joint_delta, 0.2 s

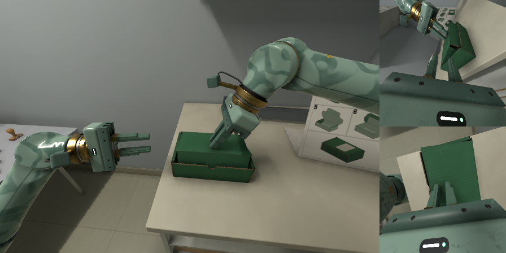R joints 127 31 -85 101 -93 91 -46, 533 -31 940, 0 42 -91, 100 1 0, 14. L joints 36 43 1 131 -93 67 -124, 501 151 946, 33 -94 -9, -27 -1 -96, 24. Torso joints 120. Base. Head 6 34. Camera 265 10 1166, 82 9 -56, 11 -99 0

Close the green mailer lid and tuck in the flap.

R486507496521491484515501 L486511529499525513484500 B500500500
